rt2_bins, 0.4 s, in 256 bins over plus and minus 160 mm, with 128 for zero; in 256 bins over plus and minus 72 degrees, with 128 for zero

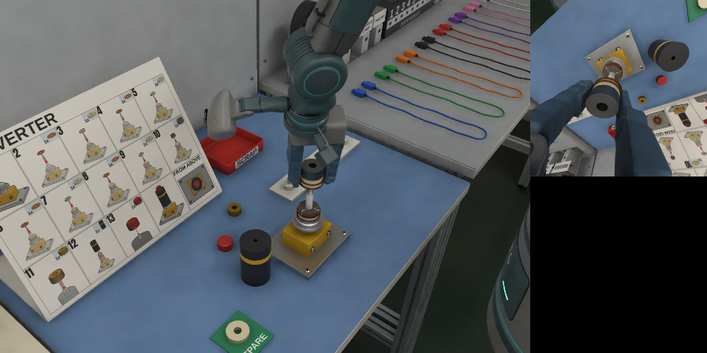R 522 -58 162, 11 -19 -98, 90 44 1, 40. Base. Camera 334 632 748, 26 -73 -64, -94 -34 1

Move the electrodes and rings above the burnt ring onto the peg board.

0 144 102 140 127 129 133 163 128 128 128
